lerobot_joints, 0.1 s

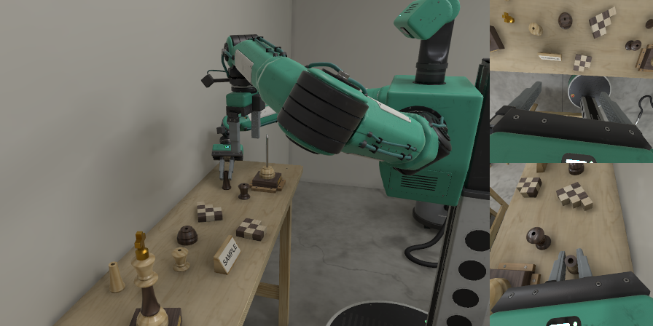R joints 84 20 -95 69 -50 62 -73, 662 41 51, -22 68 -70, 95 31 0, 20. L joints 139 64 -114 118 117 -98 52, 450 326 293, 0 0 -100, 0 -100 0, 110. Torso joints 582. Camera 105 1088 553, 39 -85 -36, -91 -41 -2
{"right_j1.pos": 83.6, "right_j2.pos": 19.6, "right_j3.pos": -94.8, "right_j4.pos": 68.5, "right_j5.pos": -49.6, "right_j6.pos": 61.5, "right_j7.pos": -73.2, "right_grip.pos": 18, "left_j1.pos": 138.5, "left_j2.pos": 63.6, "left_j3.pos": -114.4, "left_j4.pos": 117.8, "left_j5.pos": 117.2, "left_j6.pos": -98.2, "left_j7.pos": 51.7, "left_grip.pos": 100, "t1.pos": 581.6}

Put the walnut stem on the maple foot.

{"right_j1.pos": 84.3, "right_j2.pos": 19.6, "right_j3.pos": -95.7, "right_j4.pos": 68.7, "right_j5.pos": -48.7, "right_j6.pos": 61.3, "right_j7.pos": -73.4, "right_grip.pos": 0, "left_j1.pos": 138.3, "left_j2.pos": 63.8, "left_j3.pos": -114.5, "left_j4.pos": 118.2, "left_j5.pos": 116.8, "left_j6.pos": -97.8, "left_j7.pos": 51.8, "left_grip.pos": 100, "t1.pos": 585.6}
